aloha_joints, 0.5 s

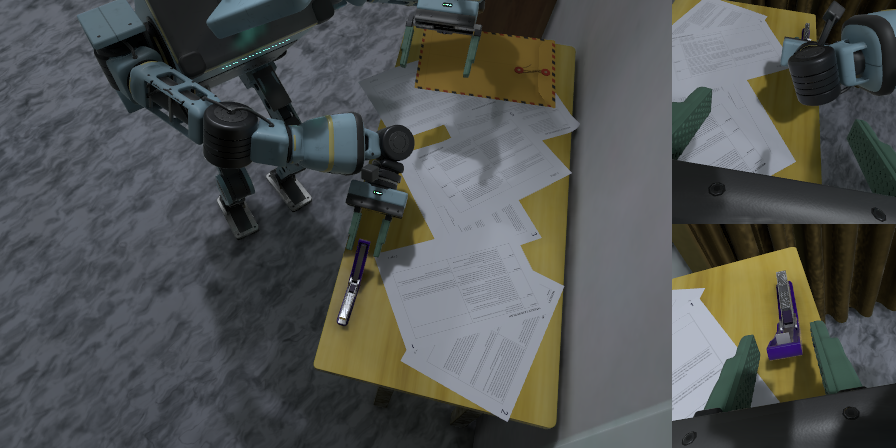R joints 138 -11 -109 62 -129 108 115, 683 -35 61, 59 -68 -44, -75 -66 1, 42. L joints 98 62 -14 127 -86 77 7, 502 239 240, 60 -63 -50, -75 -65 -7, 110. Torso joints 195. Camera 1049 -322 986, -41 25 -87, 53 85 0
[1.703, 1.082, -0.249, 2.215, -1.495, 1.341, 0.116, 1.00, 2.406, -0.185, -1.902, 1.074, -2.256, 1.879, 2.003, 0.38, 0.195]

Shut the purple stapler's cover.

[1.703, 1.082, -0.250, 2.215, -1.495, 1.341, 0.116, 1.00, 2.405, -0.185, -1.901, 1.075, -2.257, 1.881, 2.004, 0.19, 0.195]
